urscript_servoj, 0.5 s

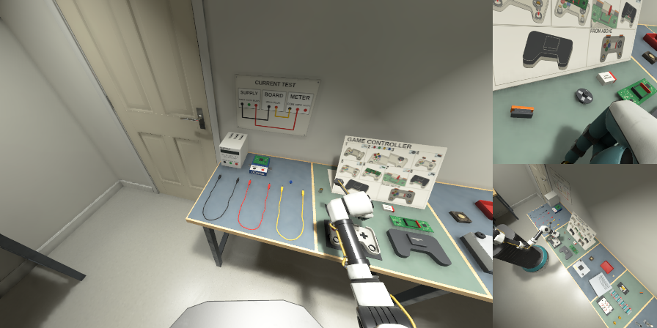R joints 13 22 89 -10 -79 74, 485 -457 48, 17 6 -98, 32 -95 -1, 1, tips 14 34 124, 16 56 126, 7 44 64, -10 41 57, -21 41 52. Torso joints 381. Base. Camera 86 -5 691, 76 -1 -66, -1 -100 0
servoj([0.2212, 0.3895, 1.5526, -0.1669, -1.3825, 1.2992])
rq_move(253)
set_thumb([0.014, 0.034, 0.124])
set_index([0.016, 0.056, 0.126])
set_middle([0.007, 0.044, 0.064])
set_ring([-0.010, 0.041, 0.057])
set_little([-0.021, 0.041, 0.052])
set_torso([0.381])
set_base([0.000, 0.000, 0.0000])

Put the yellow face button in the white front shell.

servoj([0.0840, 0.5377, 1.7500, 0.1171, -1.2736, 1.0319])
rq_move(255)
set_thumb([0.016, 0.049, 0.119])
set_index([0.018, 0.041, 0.120])
set_middle([0.007, 0.045, 0.063])
set_ring([-0.010, 0.043, 0.056])
set_little([-0.021, 0.042, 0.051])
